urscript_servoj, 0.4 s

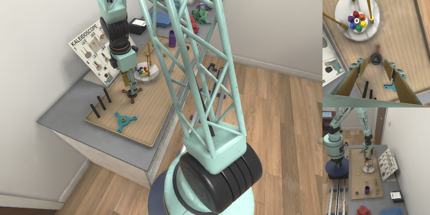R joints 5 33 128 -2 19 86, 617 -57 76, 0 -1 -100, -100 -1 0, 66. Torso joints 79. Base. Camera 38 166 718, 46 -35 -82, -61 -79 0
servoj([0.0921, 0.5843, 2.2282, -0.0283, 0.3302, 1.4988])
rq_move(160)
set_torso([0.079])
set_base([0.000, 0.000, 0.0000])

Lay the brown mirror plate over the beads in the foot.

servoj([0.0969, 0.5965, 2.2319, -0.0055, 0.3121, 1.4721])
set_base([0.000, 0.000, 0.0001])
